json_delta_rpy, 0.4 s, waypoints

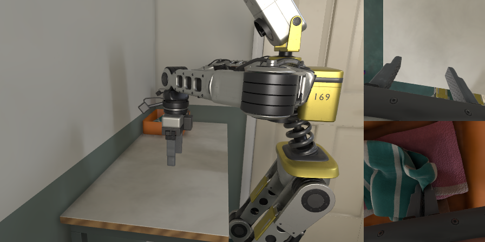R 535 -478 845, 0 0 -100, 2 -100 0, 4. L 349 297 943, 0 0 -100, 0 -100 0, 80. Base. Camera 207 968 1227, 18 -95 -26, -98 -19 2

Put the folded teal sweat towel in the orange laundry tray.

{"right": {"position": {"x": -0.7, "y": -7.4, "z": -0.3}, "grip": 0.31}, "left": {"position": {"x": 0.2, "y": -0.3, "z": 0.1}}, "base": {"forward": 0.1, "left": 0.0, "turn_left": 0.0}}
